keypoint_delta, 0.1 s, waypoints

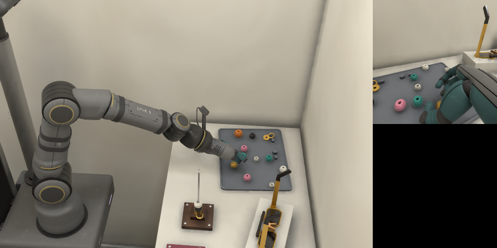R 146 964 1002, 50 71 49, 70 0 -71, 19, tips 14 18 90, 14 62 91, 5 37 62. Base. Camera 1824, 0 65 76, 100 0 0

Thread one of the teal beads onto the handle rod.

R518515517503501498497501504t500500500i500500501m500500500 B500500500
